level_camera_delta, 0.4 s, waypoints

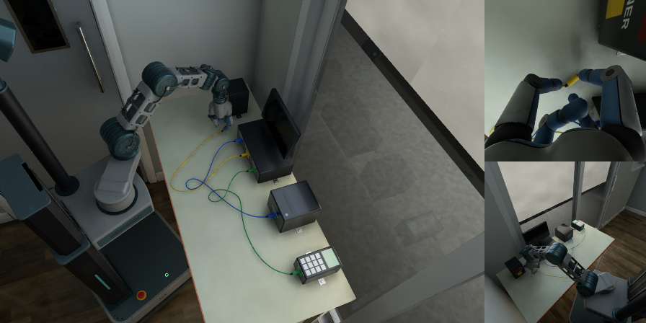R -30 1284 1060, 4 99 -9, 86 -8 -50, 23, tips 0 -21 157, 46 0 157, 0 21 157, 24 0 98. Base. Camera 2124, 4 83 56, 100 -5 0

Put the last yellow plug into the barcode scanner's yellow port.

R503494495507505506500t500500500i500500500m500501500r500500500 B500500500
